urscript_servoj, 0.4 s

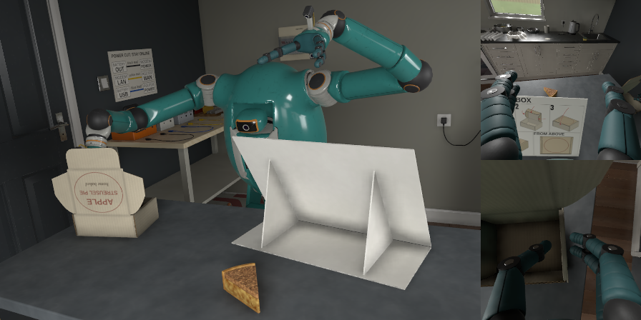R joints 73 48 -41 70 62 -73 105, 693 -244 91, 49 13 -86, 27 -96 0, 28, tips 0 -23 145, 12 22 146, -12 22 146. L joints 49 91 3 120 -112 64 -47, 528 338 434, 94 -13 -31, -13 -99 2, 126, tips 0 75 145, 12 -74 147, -12 -74 147. Torso joints 468. Base. Camera 1445 751 471, -82 -51 -26, -51 86 -9
servoj([1.2800, 0.8393, -0.7132, 1.2287, 1.0776, -1.2704, 1.8300]) # right
rq_move(198) # right
set_thumb([0.000, -0.023, 0.145]) # right
set_index([0.012, 0.022, 0.146]) # right
set_middle([-0.012, 0.022, 0.146]) # right
servoj([0.8602, 1.5908, 0.0583, 2.0942, -1.9471, 1.1181, -0.8261]) # left
rq_move(0) # left
set_thumb([0.000, 0.075, 0.145]) # left
set_index([0.012, -0.074, 0.147]) # left
set_middle([-0.012, -0.074, 0.147]) # left
set_torso([0.468])
set_base([0.000, 0.000, 0.0000])

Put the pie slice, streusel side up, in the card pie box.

servoj([1.3181, 0.8549, -0.6923, 1.3687, 1.0879, -1.3675, 1.9142]) # right
rq_move(176) # right
set_thumb([0.000, -0.030, 0.145]) # right
set_index([0.012, 0.029, 0.146]) # right
set_middle([-0.012, 0.029, 0.147]) # right
